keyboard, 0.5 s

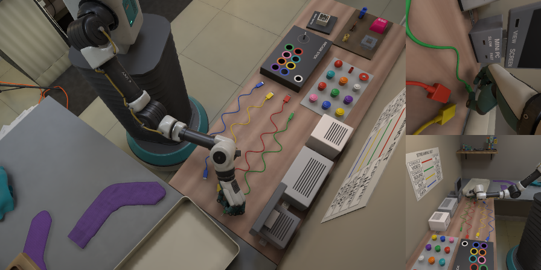R -6 997 158, -41 77 -49, 76 -1 -65, 10, tips 17 29 106, 18 65 108, 6 44 75, -10 40 66, -21 39 60. Base. Camera 1012, -8 91 42, 100 9 0

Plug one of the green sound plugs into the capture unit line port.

> a1 f14 s1 x1
